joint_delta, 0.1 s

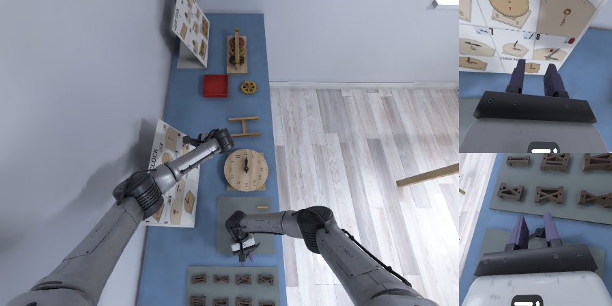R joints 30 7 -112 60 -91 79 -135, 103 -71 52, -80 -23 -56, -28 96 0, 30. L joints 42 6 -71 56 10 -105 -48, 531 149 212, 9 71 -69, 99 -12 0, 36. Torso joints 701. Base. Head 0 69. Camera 216 0 984, 36 0 -93, 0 -100 0

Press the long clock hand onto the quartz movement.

R487484501454502496479500
